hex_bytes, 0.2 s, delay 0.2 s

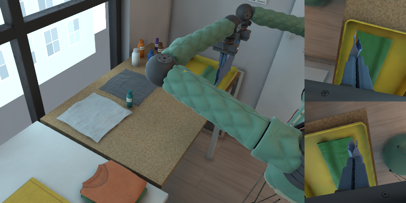R 500 708 1405, 0 100 -1, 86 0 -52, 2. L 391 703 1225, 0 100 0, -85 0 52, 2. Base. Camera 1661, 4 62 79, 100 -6 0

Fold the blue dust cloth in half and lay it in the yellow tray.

80A80A86D800800800FEC8037F987C800800800FEF800800800
